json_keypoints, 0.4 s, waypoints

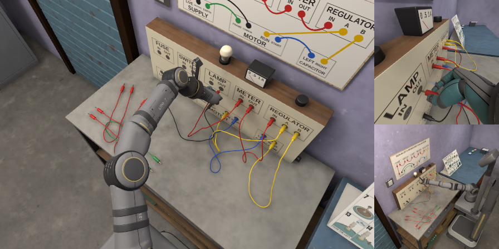R 650 211 995, 68 17 -72, -3 -97 -25, 3, tips 14 28 104, 13 48 105, 5 38 52. Base. Camera 143 -58 1739, 40 32 -86, 62 -79 0
{"arm": {"points": [568.3, 190.9, 1080.7, 650.0, 222.0, 997.7, 649.4, 200.0, 992.0], "thumb": [13.9, 27.8, 104.3], "index": [13.3, 48.5, 105.1], "middle": [5.4, 37.9, 52.5]}, "base": [0.0, 0.0, 0.000]}

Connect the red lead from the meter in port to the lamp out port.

{"arm": {"points": [572.1, 191.0, 1079.1, 653.8, 220.8, 995.8, 653.3, 201.3, 990.7], "thumb": [14.3, 36.0, 102.0], "index": [14.3, 40.0, 102.2], "middle": [5.2, 37.5, 52.9]}}
